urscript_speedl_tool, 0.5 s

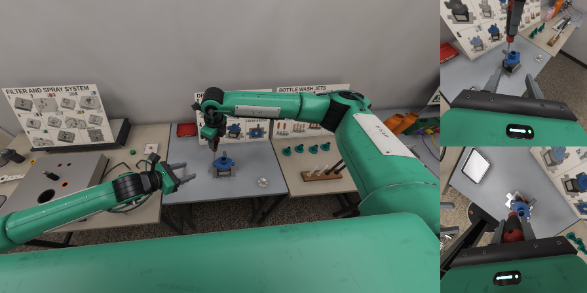R -23 522 413, -1 100 1, 52 0 86, 33. L -124 549 298, 67 50 54, 64 -1 -77, 55. Base. Head -5 53. Camera 1623, 0 80 60, 100 0 0

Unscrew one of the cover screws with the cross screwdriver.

speedl(in_tool([-0.005, -0.006, 0.001, -0.01, 0.00, 2.09]), a=5) # right
rq_move(255) # right
speedl(in_tool([0.000, 0.000, 0.000, 0.00, 0.00, 0.00]), a=5) # left
rq_move(127) # left
set_base([0.000, 0.000, 0.000])
set_head([0.00, 0.00])
